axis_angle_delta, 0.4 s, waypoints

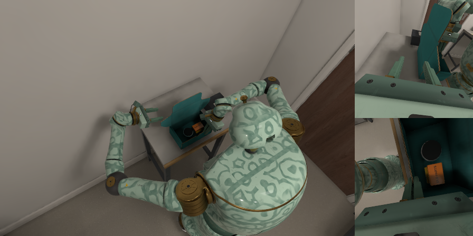R 372 -63 61, 0 34 -94, 100 0 0, 3. L 551 131 154, -7 -93 -36, -100 8 0, 50. Base. Camera 2 383 1076, 44 -30 -85, -53 -85 3

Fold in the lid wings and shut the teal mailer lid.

right position: 0.0 0.0 0.0; rotation: 0.20 -0.70 -0.68 0.1; gripper: 0.0
left position: -3.5 0.3 0.0
base: 0.0 0.0 0.0
